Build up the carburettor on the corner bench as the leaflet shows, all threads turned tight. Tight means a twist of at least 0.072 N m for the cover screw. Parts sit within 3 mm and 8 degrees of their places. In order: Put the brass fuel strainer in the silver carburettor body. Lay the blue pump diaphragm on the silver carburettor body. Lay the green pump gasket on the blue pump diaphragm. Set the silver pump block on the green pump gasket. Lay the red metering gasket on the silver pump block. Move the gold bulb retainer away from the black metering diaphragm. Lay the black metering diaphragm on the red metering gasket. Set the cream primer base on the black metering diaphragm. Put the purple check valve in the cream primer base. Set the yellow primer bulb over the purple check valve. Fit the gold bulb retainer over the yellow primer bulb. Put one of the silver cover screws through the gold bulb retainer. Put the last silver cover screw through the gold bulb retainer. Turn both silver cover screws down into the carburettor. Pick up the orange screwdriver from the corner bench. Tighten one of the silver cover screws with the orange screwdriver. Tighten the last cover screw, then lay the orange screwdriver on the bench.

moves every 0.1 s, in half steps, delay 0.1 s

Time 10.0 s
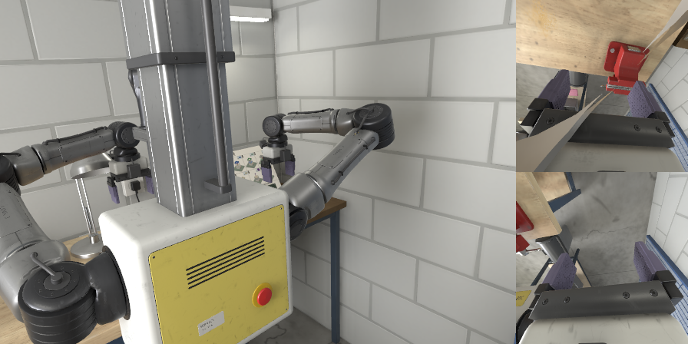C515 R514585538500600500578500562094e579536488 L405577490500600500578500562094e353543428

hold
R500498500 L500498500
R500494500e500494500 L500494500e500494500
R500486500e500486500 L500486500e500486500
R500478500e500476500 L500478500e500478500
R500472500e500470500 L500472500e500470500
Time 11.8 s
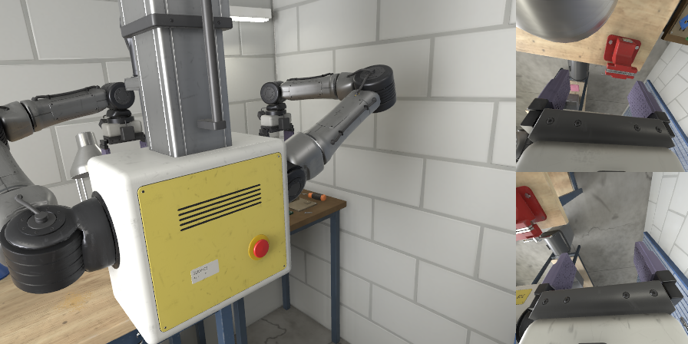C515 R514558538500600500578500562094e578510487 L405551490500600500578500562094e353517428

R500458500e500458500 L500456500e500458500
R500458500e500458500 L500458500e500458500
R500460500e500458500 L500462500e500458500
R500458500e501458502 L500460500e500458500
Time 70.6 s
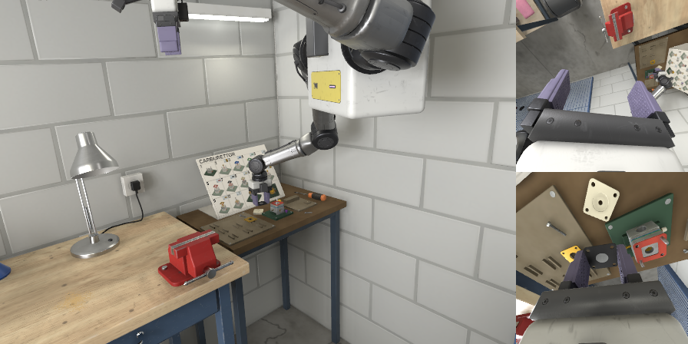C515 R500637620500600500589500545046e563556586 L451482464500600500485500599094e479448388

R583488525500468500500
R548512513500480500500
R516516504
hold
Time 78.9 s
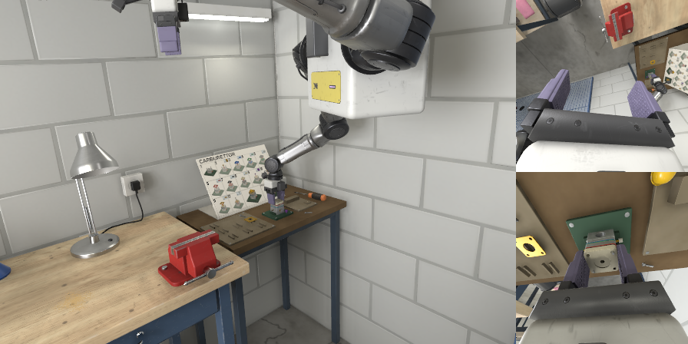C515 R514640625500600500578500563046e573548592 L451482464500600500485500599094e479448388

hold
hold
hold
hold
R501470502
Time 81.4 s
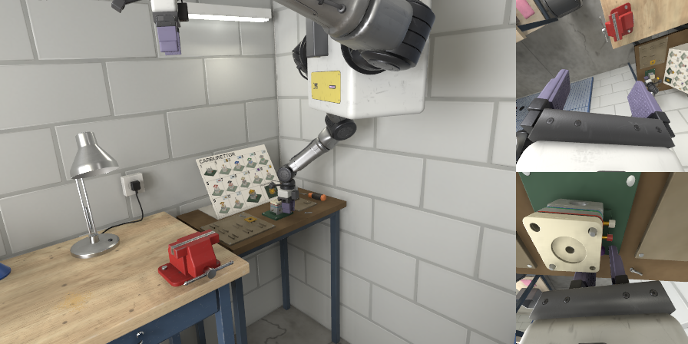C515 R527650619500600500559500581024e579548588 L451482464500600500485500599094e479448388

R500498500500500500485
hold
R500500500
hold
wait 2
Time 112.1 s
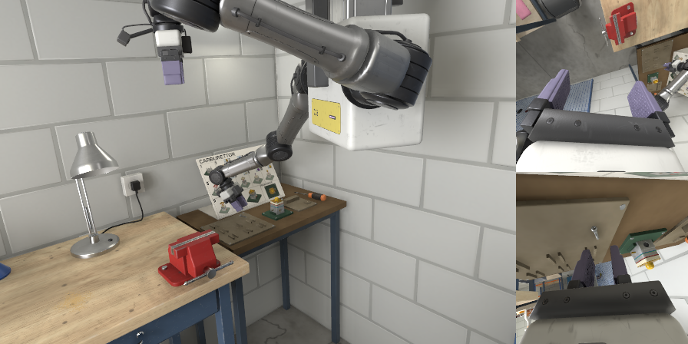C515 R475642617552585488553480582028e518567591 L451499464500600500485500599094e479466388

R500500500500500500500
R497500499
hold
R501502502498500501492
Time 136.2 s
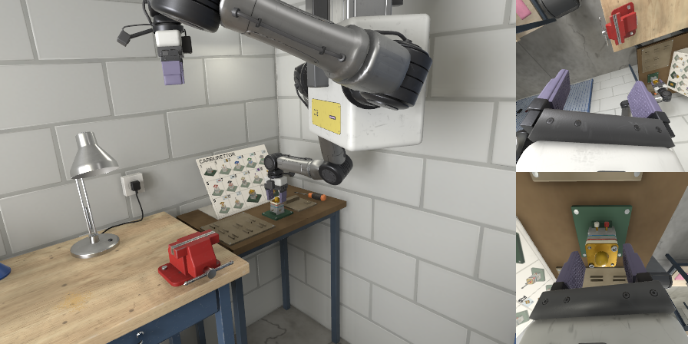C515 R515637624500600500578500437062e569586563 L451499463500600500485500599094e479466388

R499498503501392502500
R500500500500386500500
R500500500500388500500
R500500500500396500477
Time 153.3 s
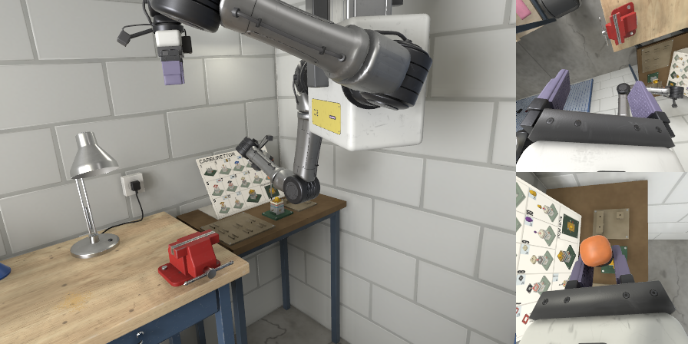C515 R509599626550566557575500434033e533595538 L451499464500600500485500599094e479466388

hold
R499502498502508499500
R498504497502522499500
R498506497502534499500
R499506498500538500500
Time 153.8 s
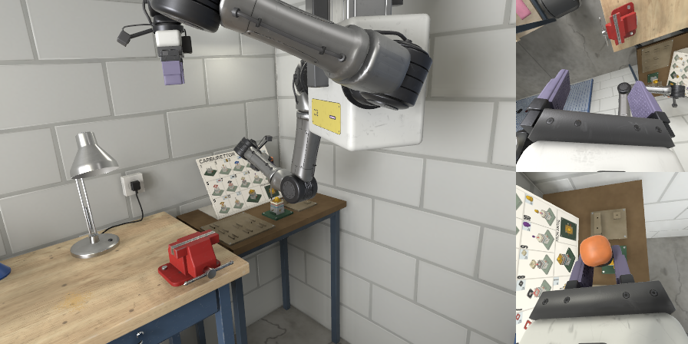C515 R509599625556564552568500427033e531594538 L451499464500600500485500599094e479466388

R502506499499540503500
R502506499499540503500
R501506497501540502500
R501506497501542502500
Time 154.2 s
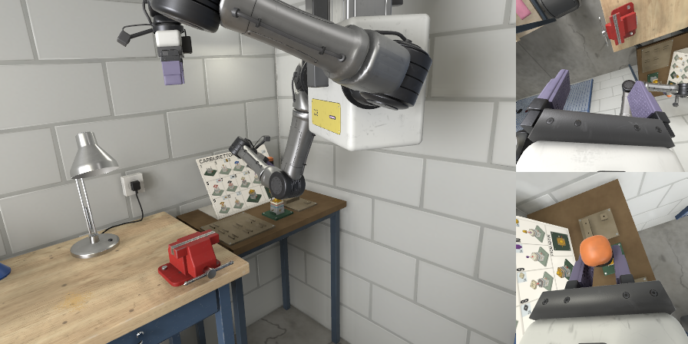C515 R509599625568564535546500411033e521592542 L451499464500600500485500599094e479466388

R501506497499542503500
R500506500499540503500
R499506498501532502500
R501506497501518502500
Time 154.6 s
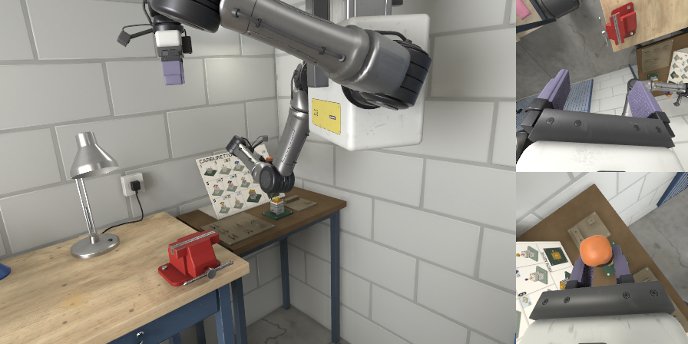C515 R509599625575564516520500402033e512588547 L451499464500600500485500599094e479466388

hold
hold
R502506499501508502500
R502506499501522502500
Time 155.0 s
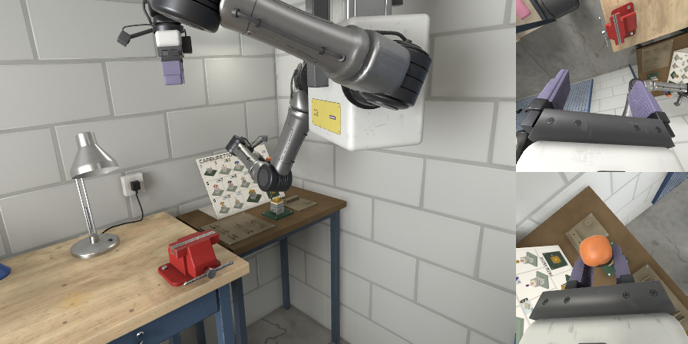C515 R509599625576564512516501401033e510587548 L451499464500600500485500599094e479466388

R502506499501534502500
R502506499501538502500
R502506499501536502500
R501506497502536503500
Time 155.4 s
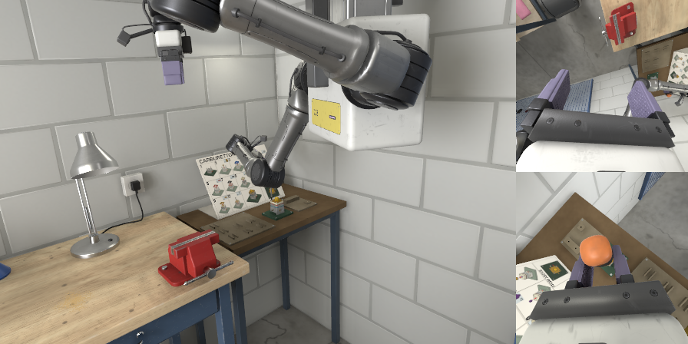C515 R509599625577564496495500400033e505584552 L451499464500600500485500599094e479466388

R501506497502538503500
R501506497501538502500
R501506497501538502500
R501506497501538502500
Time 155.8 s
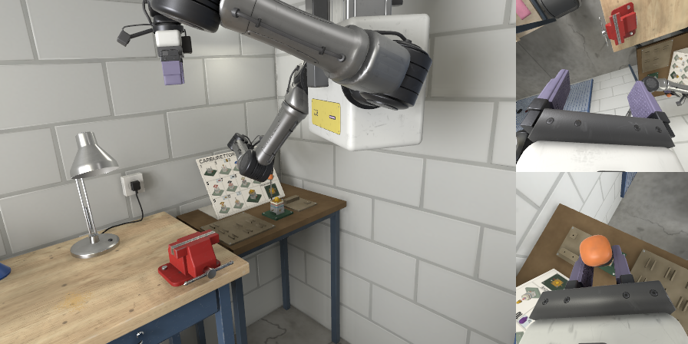C515 R509599625574564478471501404033e495577555 L451499464500600500485500599094e479466388

R501506497501538502500
R501506497502538503500
R501506497502538503500
R501506497501540502500
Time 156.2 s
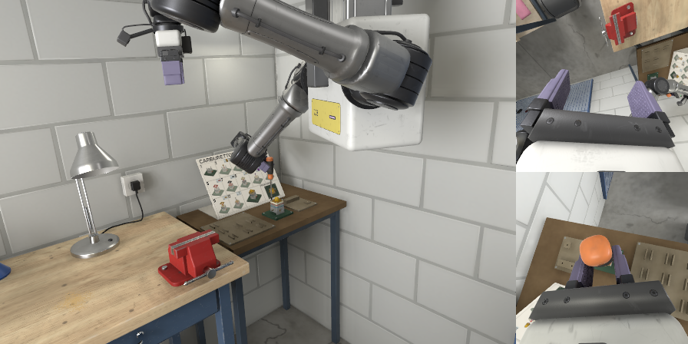C515 R509599625566564461448501414033e487569561 L451499464500600500485500599094e479466388

R501506497501532502500
hold
R500506496503508501500
hold
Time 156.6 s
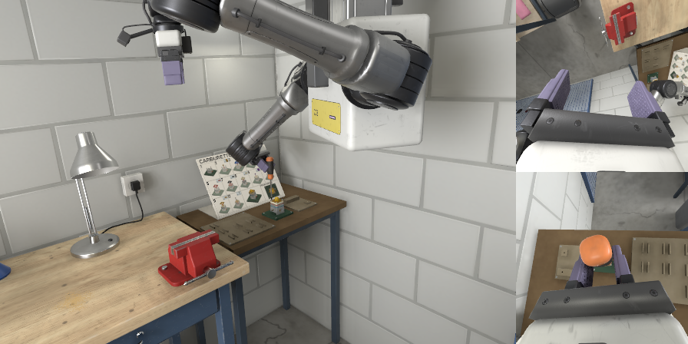C515 R509599625559564451436501423033e483563566 L451499464500600500485500599094e479466388

hold
R501486497e477474504
R503472501503504505500e465460504
R517478513511506514500e470460509
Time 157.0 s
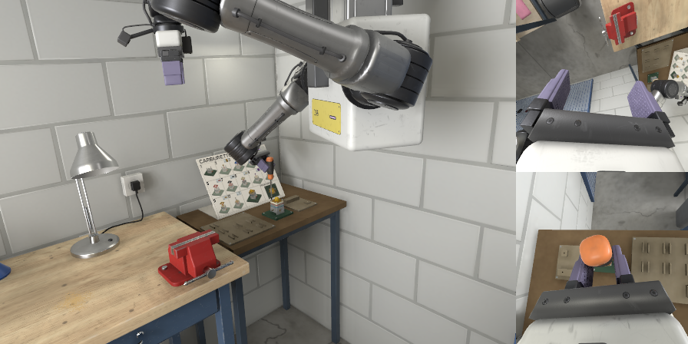C515 R509599624558565452436501424033e482561566 L451500463500600500485500599094e479466388

R537496534523506526500e489476516
R565542543536504541500e508498516
R581566550547504551500
R587572560555504558500
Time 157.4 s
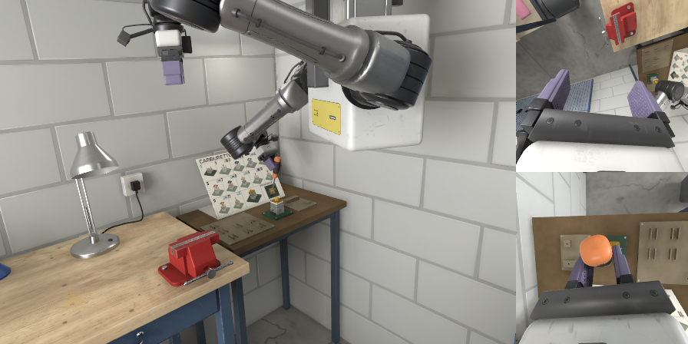C515 R518602631540584463432500426033e479556568 L451499463500600500485500599094e479466388

R587570564556504559500
R588568562558504558500
R587566564557504557500
R586564563557504557500e583524557
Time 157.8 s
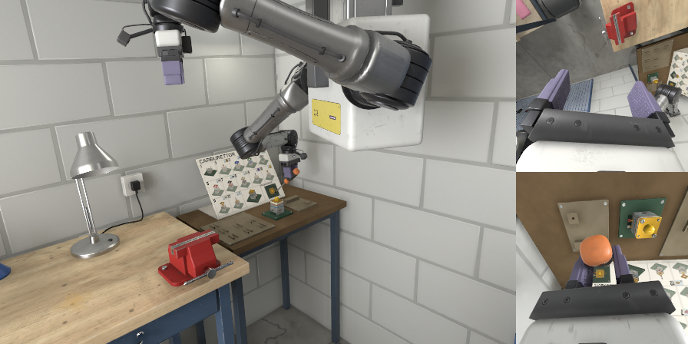C515 R536616643500600500430500429033e487559576 L451499464500600500485500599094e479466388

R586562563556504555500e610550539
R583558560549504547500e631578508
R575556555540504536500e647594477
R568560548527502526500e650580471
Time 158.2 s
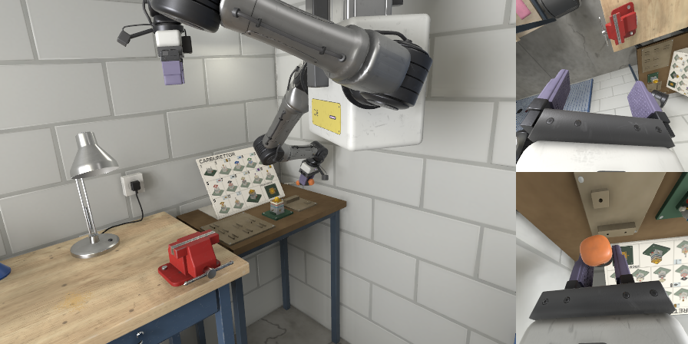C515 R551627655470590532428500431033e508568584 L451499464500600500485500599094e479466388

R563566544514502515500e641550483
R554564540507500508500e626526497
R543562533502500503500e612510501
R526556517e586504500
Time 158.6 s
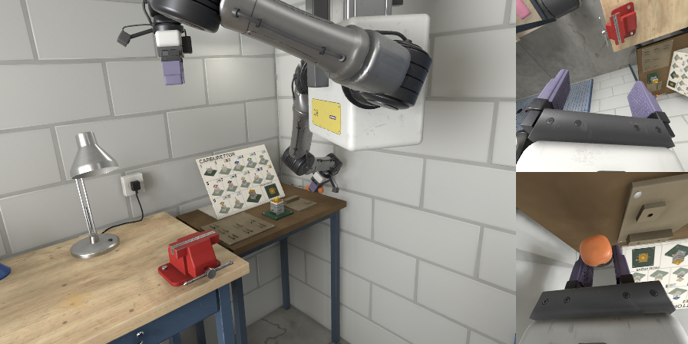C515 R565641665459580544427501432033e536580581 L451499464500600500485500599094e479466388

R511550503e561502496
R501538497e538502494
R498528497500500500510e526500496
R500514500e517500497
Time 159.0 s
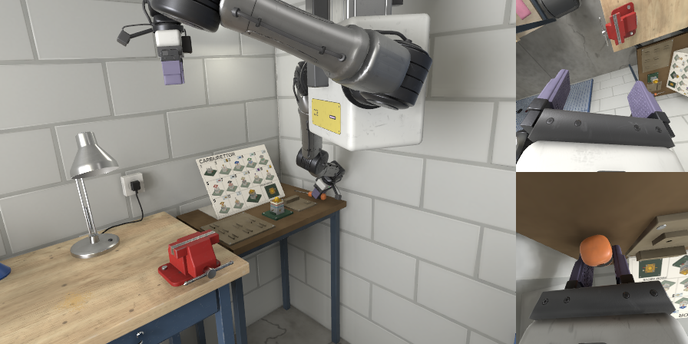C515 R567649667459580544427500432033e550580581 L451499464500600500485500599094e479466388

R500506500e511502496
hold
hold
hold
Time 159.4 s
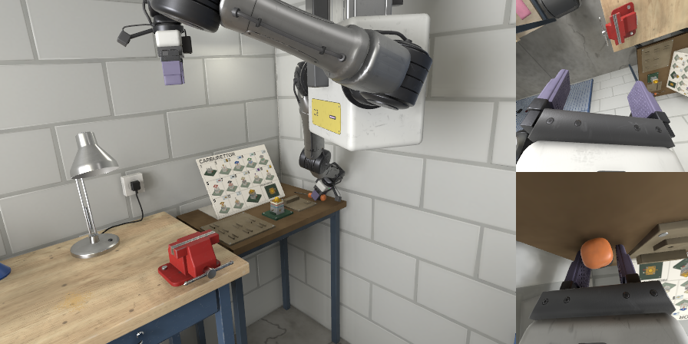C515 R567651667459580544427500432043e552580580 L451499464500600500485500599094e479466388

R502480499e497508488
R499458498e496516474
R490442492e494526459
R478440483e494530448
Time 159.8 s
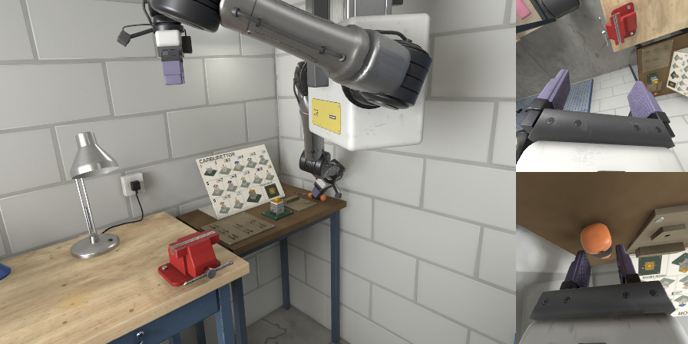C515 R567646666459580544427500432043e552582578 L451499464500600500485500599094e479466388

R461438470e484534438
R449440461e468530438
R451452464
R464466475
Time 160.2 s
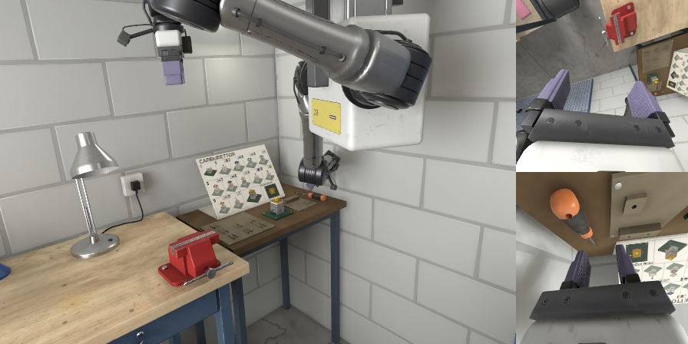C515 R559633660459580544427501432043e548588566 L451499464500600500485500599094e479466388

R483482487
hold
hold
hold
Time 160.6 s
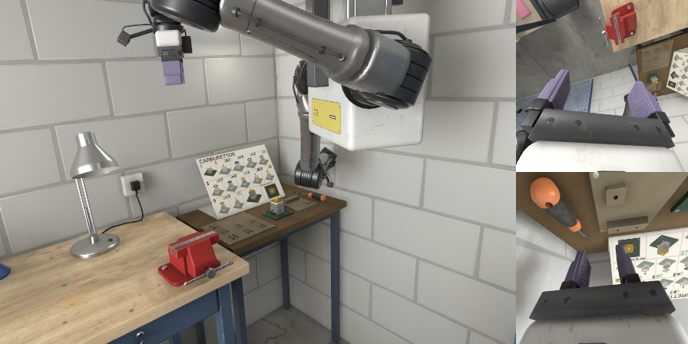C515 R556630658459580544427500432043e544590562 L451499464500600500485500599094e479466388

hold
hold
hold
hold
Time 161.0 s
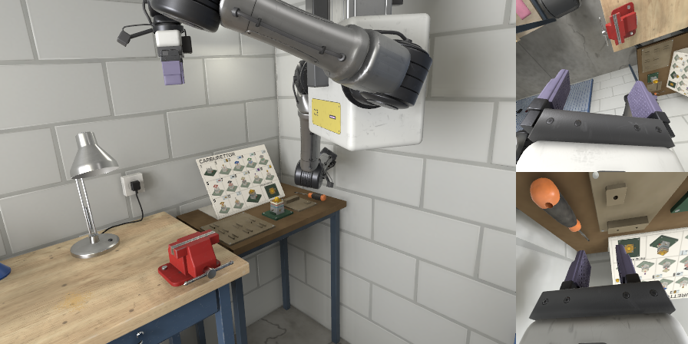C515 R556630658459580544427500432043e544590562 L451499464500600500485500599094e479466388

hold
hold
hold
hold
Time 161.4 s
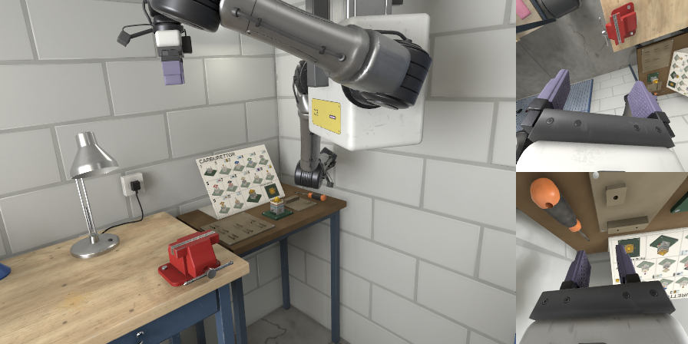C515 R556630658459580544427500432043e544590562 L451499464500600500485500599094e479466388

done
